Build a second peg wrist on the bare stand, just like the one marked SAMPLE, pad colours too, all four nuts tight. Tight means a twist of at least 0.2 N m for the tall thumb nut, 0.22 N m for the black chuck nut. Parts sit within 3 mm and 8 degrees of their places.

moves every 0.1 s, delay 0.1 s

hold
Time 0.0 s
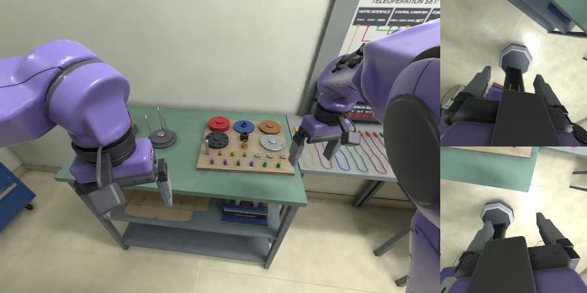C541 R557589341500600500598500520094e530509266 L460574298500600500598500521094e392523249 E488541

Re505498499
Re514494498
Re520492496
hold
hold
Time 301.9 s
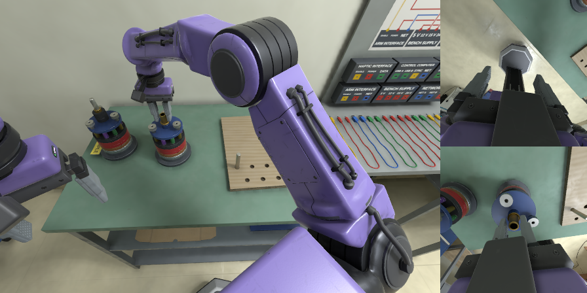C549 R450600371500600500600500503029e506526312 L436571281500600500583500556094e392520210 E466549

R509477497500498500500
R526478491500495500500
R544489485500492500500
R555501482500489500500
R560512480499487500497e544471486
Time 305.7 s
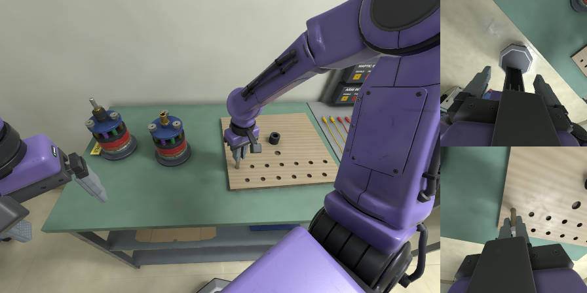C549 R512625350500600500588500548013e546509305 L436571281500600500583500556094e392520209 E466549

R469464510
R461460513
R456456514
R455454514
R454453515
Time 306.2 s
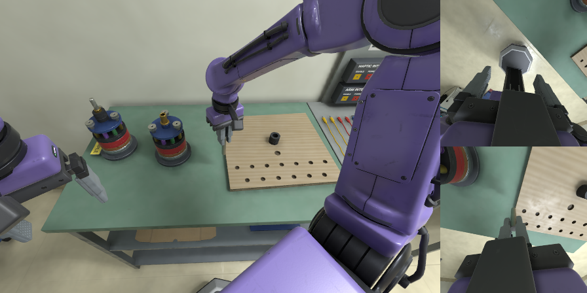C549 R500610355500600500588500548013e543507302 L436571281500600500583500556094e392520209 E466549

R454454515
R453456516
R452457516
R450459517
R448461517
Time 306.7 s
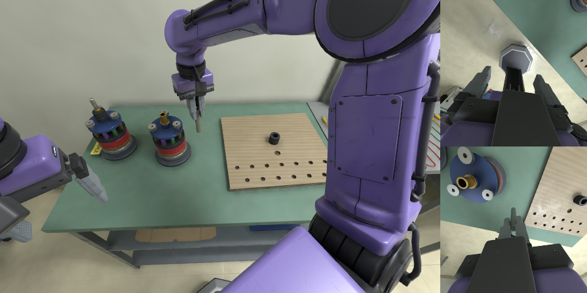C549 R477588362500600500588500548013e533508303 L436571281500600500583500556094e392520209 E466549

R447466517
R448472517
R453480515
R463489513
R476495508
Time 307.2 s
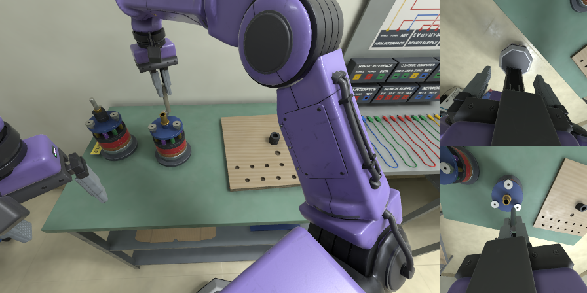C549 R457575369501600499588500548013e516518310 L436571281500600500583500556094e392520209 E466549

hold
R497499501
hold
hold
hold
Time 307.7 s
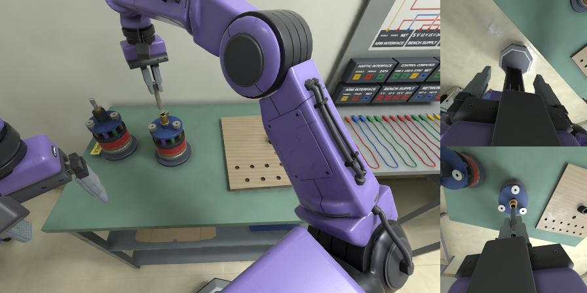C549 R451574371500600500588500548013e510524312 L436571281500600500583500556094e392520209 E466549

hold
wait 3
R500507500
R500515500
R500518500
R500516500
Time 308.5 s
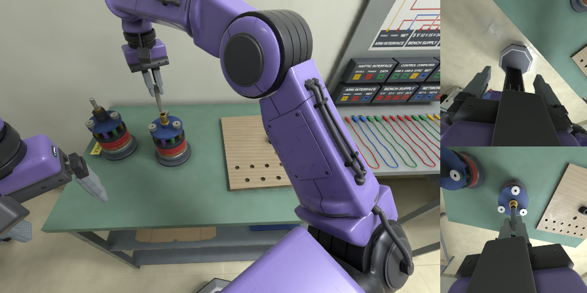C549 R451577371500600500588500548013e510524312 L436571281500600500583500556094e392520210 E466549

R500513500
R500513500
R500513500
R500514500
R500517500
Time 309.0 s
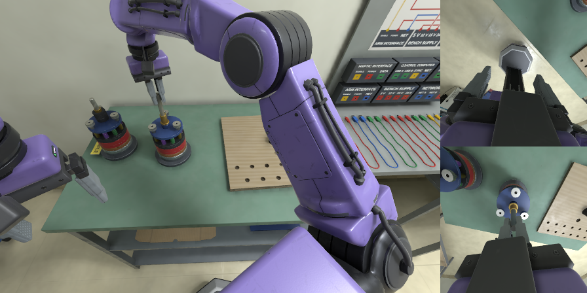C549 R450584371500600500588500548013e510524313 L436571281500600500583500556094e392520210 E466549

R500522499
R500521499
R500517500
R500509500
hold
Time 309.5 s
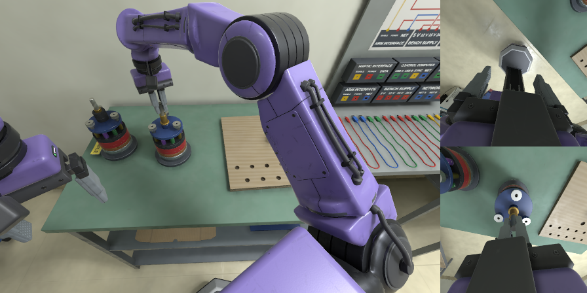C549 R450592371500600500588500548013e510525313 L436571281500600500583500556094e392520209 E466549

hold
hold
hold
R500500500499500500510
R500500500500500500509
hold
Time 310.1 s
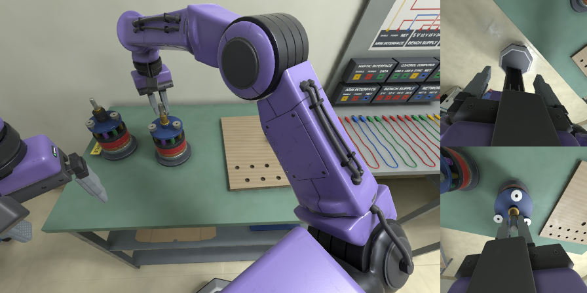C549 R450593371500600500588500548023e510525313 L436571281500600500583500556094e392520210 E466549

R500500500500500500500
R500494500
R500484500
R506474501500499500500
R516467502500496500500
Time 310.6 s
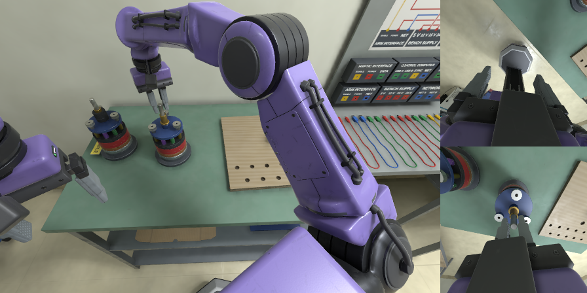C549 R450590371500600499588500548022e510525313 L436571281500600500583500556094e392520209 E466549

R531474503500491500500
R546492505500484500500
R557510506500480500529
R560522507500477500500e549485505
R560526507500477500500
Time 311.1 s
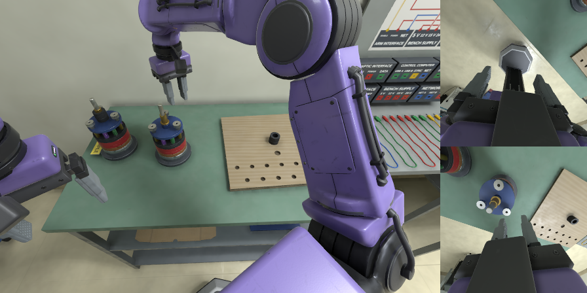C549 R467584373500600500577500564048e521517312 L436571281500600500583500556094e392520210 E466549

R558528507500477500500
R557529507500478499500
R557529507500477499500
R557530506500477499500
R557531506500477500500
